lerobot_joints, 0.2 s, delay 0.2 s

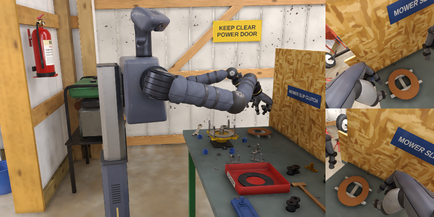R joints 72 -1 -65 59 36 -73 69, 685 89 152, 0 26 -97, 99 -14 -4, 5, tips 15 32 124, 15 62 126, 6 43 74, -10 40 66, -21 39 59. L joints 65 36 -49 63 68 -65 12, 710 251 153, -7 -26 -96, -99 16 3, 5, tips 15 -33 124, 16 -61 125, 6 -44 74, -10 -40 66, -21 -39 59. Torso joints 768. Base. Camera -135 -1241 553, 20 95 -24, 98 -21 -3
{"right_j1.pos": 71.6, "right_j2.pos": -1.5, "right_j3.pos": -65.2, "right_j4.pos": 59.3, "right_j5.pos": 35.6, "right_j6.pos": -73.0, "right_j7.pos": 68.8, "right_grip.pos": 6, "right_thumb_x.pos": 15.3, "right_thumb_y.pos": 32.2, "right_thumb_z.pos": 124.2, "right_index_x.pos": 15.3, "right_index_y.pos": 61.8, "right_index_z.pos": 125.6, "right_middle_x.pos": 6.4, "right_middle_y.pos": 43.5, "right_middle_z.pos": 74.5, "right_ring_x.pos": -9.8, "right_ring_y.pos": 40.0, "right_ring_z.pos": 66.3, "right_little_x.pos": -21.0, "right_little_y.pos": 38.7, "right_little_z.pos": 59.2, "left_j1.pos": 65.0, "left_j2.pos": 35.6, "left_j3.pos": -48.8, "left_j4.pos": 63.4, "left_j5.pos": 67.9, "left_j6.pos": -65.4, "left_j7.pos": 12.3, "left_grip.pos": 5, "left_thumb_x.pos": 15.4, "left_thumb_y.pos": -32.6, "left_thumb_z.pos": 124.3, "left_index_x.pos": 15.8, "left_index_y.pos": -61.3, "left_index_z.pos": 125.3, "left_middle_x.pos": 6.4, "left_middle_y.pos": -43.7, "left_middle_z.pos": 74.3, "left_ring_x.pos": -9.8, "left_ring_y.pos": -40.1, "left_ring_z.pos": 66.1, "left_little_x.pos": -20.9, "left_little_y.pos": -38.8, "left_little_z.pos": 59.4, "t1.pos": 767.6, "forward.pos": 0.0, "left.pos": 0.0, "turn_left.pos": 0.0}

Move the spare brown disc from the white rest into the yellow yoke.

{"right_j1.pos": 72.0, "right_j2.pos": -2.0, "right_j3.pos": -69.9, "right_j4.pos": 54.7, "right_j5.pos": 38.1, "right_j6.pos": -67.6, "right_j7.pos": 69.6, "right_grip.pos": 5, "right_thumb_x.pos": 15.2, "right_thumb_y.pos": 32.4, "right_thumb_z.pos": 124.1, "right_index_x.pos": 14.9, "right_index_y.pos": 61.8, "right_index_z.pos": 125.6, "right_middle_x.pos": 6.4, "right_middle_y.pos": 43.5, "right_middle_z.pos": 74.6, "right_ring_x.pos": -9.8, "right_ring_y.pos": 40.1, "right_ring_z.pos": 66.5, "right_little_x.pos": -21.5, "right_little_y.pos": 38.6, "right_little_z.pos": 59.0, "left_j1.pos": 64.1, "left_j2.pos": 33.3, "left_j3.pos": -49.1, "left_j4.pos": 58.5, "left_j5.pos": 67.9, "left_j6.pos": -62.5, "left_j7.pos": 9.3, "left_grip.pos": 5, "left_thumb_x.pos": 15.2, "left_thumb_y.pos": -32.2, "left_thumb_z.pos": 124.3, "left_index_x.pos": 15.7, "left_index_y.pos": -61.1, "left_index_z.pos": 125.3, "left_middle_x.pos": 6.3, "left_middle_y.pos": -42.9, "left_middle_z.pos": 73.8, "left_ring_x.pos": -9.9, "left_ring_y.pos": -40.1, "left_ring_z.pos": 66.2, "left_little_x.pos": -21.1, "left_little_y.pos": -38.6, "left_little_z.pos": 58.6, "t1.pos": 767.1, "forward.pos": 0.0, "left.pos": 0.0, "turn_left.pos": 0.0}
